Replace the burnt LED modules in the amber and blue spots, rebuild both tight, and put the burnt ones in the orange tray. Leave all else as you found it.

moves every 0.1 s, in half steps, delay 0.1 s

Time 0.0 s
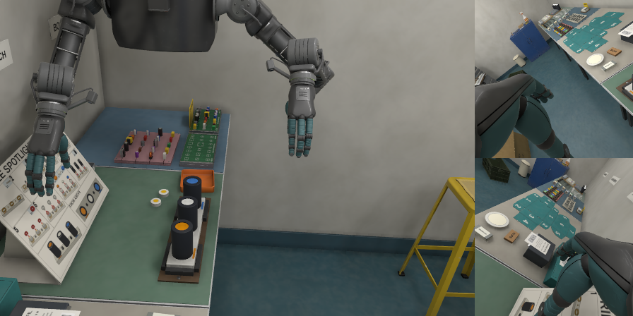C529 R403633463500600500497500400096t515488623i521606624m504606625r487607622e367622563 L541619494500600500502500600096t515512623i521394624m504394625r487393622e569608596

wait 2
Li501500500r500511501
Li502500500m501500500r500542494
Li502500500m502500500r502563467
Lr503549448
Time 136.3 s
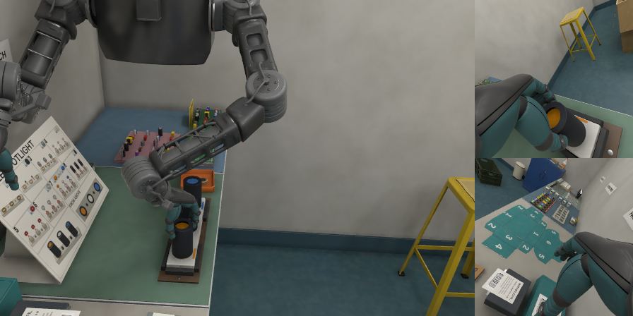C529 R398616413500600500497500400096t515488623i521606624m504606625r487607622e365608513 L473674472500600500445500417049t515486624i524421625m506422625r490460561e523593499

L500500500500402500500e537516519
L500498500500394500500t501482497r500499497
L498498500500394500500
L498500500500392500500e571512539
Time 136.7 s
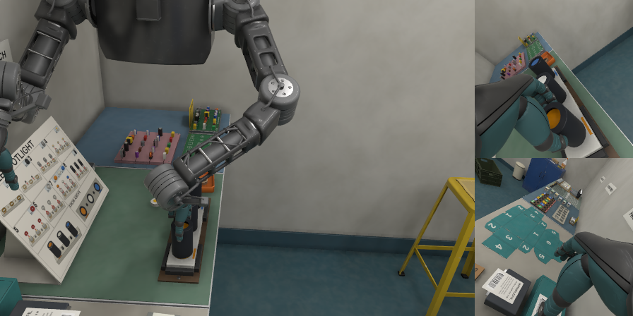C529 R398616413500600500497500400096t515488623i521606624m504606625r487607622e365608513 L473674472500600499516499401049t515486624i524422625m506422625r490459558e533596504

L498500500500392500500t502482497r500499498
L498498500502394500500
L498498500502394500500
L500500500500392500500e578496561
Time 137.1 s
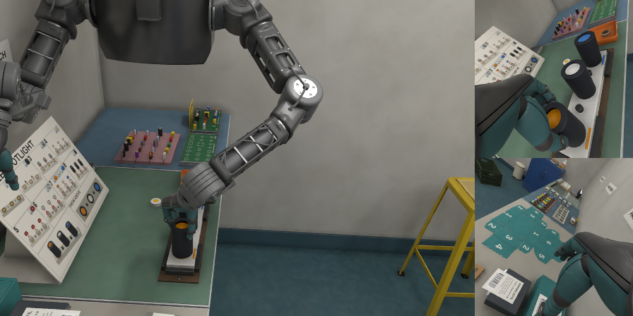C529 R398616413500600500497500400096t515488623i521606624m504606625r487607622e365608513 L473674471501600500581499441049t515486624i524422625m506423625r490458556e548598515

L500500500500394502500
L500498498500404502500
L500500500500412500500
L498500500500418500500e532508547
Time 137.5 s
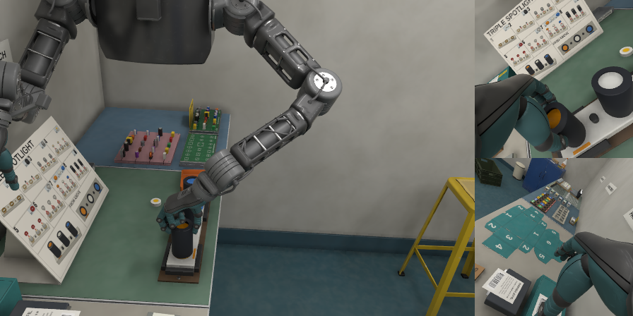C529 R398616413500600500497500400096t515488623i521606624m504606625r487607622e365608513 L473674471501600500600499508049t515486624i524422625m506423625r490458556e561596526

L498498500500418500500e518538563
L498498500500418500500e501564578
L498500500500414500500e485572580
L498500498500410500500
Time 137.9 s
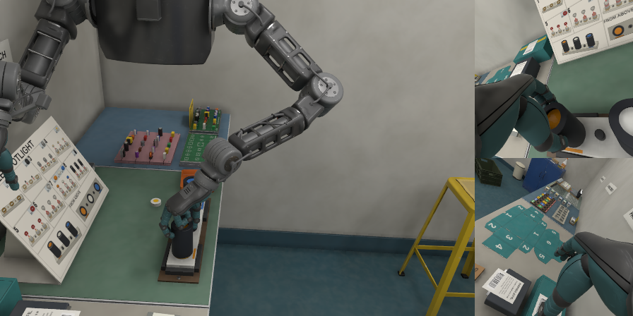C529 R398616413500600500497500400096t515488623i521606624m504606625r487607622e365608513 L473674471500600500578500562049t515486624i524422625m506423625r490458556e562607540

L500498498498406500500
L500498498498398498500
L500498498500392498500
L500498498500390500500
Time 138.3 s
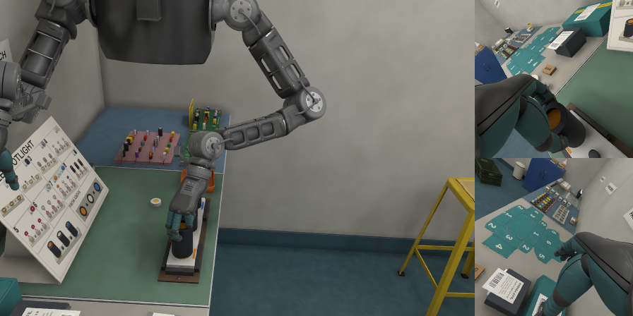C529 R398616413500600500497500400096t515488623i521606624m504606625r487607622e365608513 L473674471500600500518500598049t515486624i524422625m506423625r490458556e550622551

L500498498500400500500
L500500500500414498500
L500500500500442496500
L500500500500472498500
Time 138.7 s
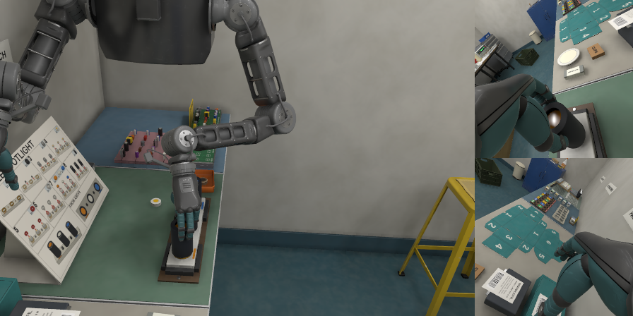C529 R398616413500600500497500400096t515488623i521606624m504606625r487607622e365608513 L473673471499600499459500591049t515486624i524422625m506423625r490458556e532632555

hold
hold
hold
L500498500
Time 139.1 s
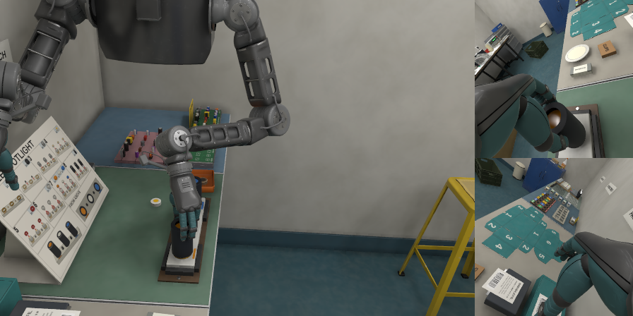C529 R398616413500600500497500400096t515488623i521606624m504606625r487607622e365608513 L473673471499600499456500590049t515486624i524422625m506423625r490458556e531632555

L502494500
L502490500
L502490500
L500492500
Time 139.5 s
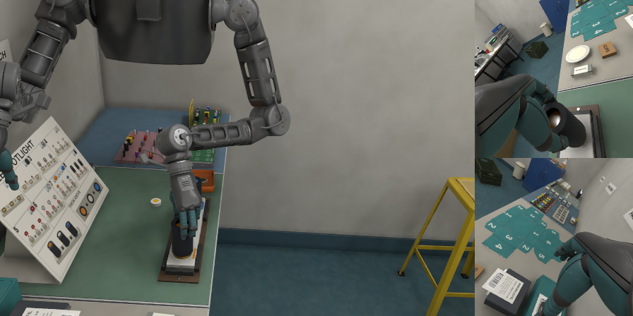C529 R398616413500600500497500400096t515488623i521606624m504606625r487607622e365608513 L474672471500600499456500590049t516486624i524422625m506423625r490458556e531632555

L500496500
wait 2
L500498500
L500496500t503481497m500508498r500499500e504498492
L500492500
